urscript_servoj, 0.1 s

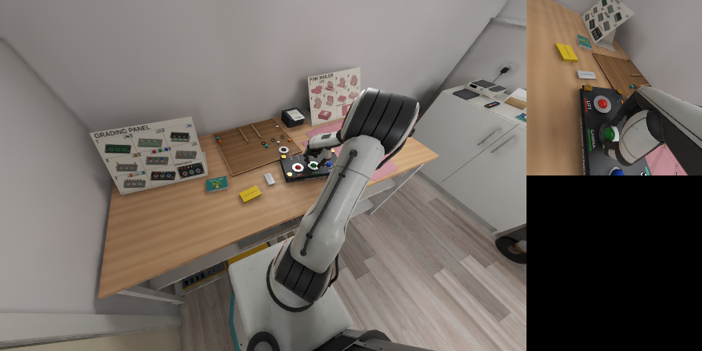R joints 55 31 97 22 73 -137, 475 -360 65, -1 0 -100, 79 62 -1, 19, tips 22 38 176, 22 95 177, 9 62 102, -14 57 91, -30 55 82. Torso joints 471. Base. Camera 9 126 732, 58 -25 -78, -40 -92 0
servoj([0.9537, 0.5338, 1.6947, 0.3822, 1.2789, -2.3886])
rq_move(219)
set_thumb([0.022, 0.038, 0.176])
set_index([0.022, 0.095, 0.177])
set_middle([0.009, 0.062, 0.102])
set_ring([-0.014, 0.057, 0.091])
set_little([-0.030, 0.055, 0.082])
set_torso([0.471])
set_base([0.000, 0.000, 0.0000])

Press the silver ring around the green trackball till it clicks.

servoj([0.9563, 0.5345, 1.6956, 0.3862, 1.2865, -2.3952])
rq_move(250)
set_thumb([0.023, 0.048, 0.174])
set_index([0.024, 0.084, 0.174])
set_middle([0.009, 0.062, 0.101])
set_ring([-0.014, 0.057, 0.090])
set_little([-0.029, 0.055, 0.082])
set_torso([0.470])
set_base([0.000, 0.000, 0.0002])
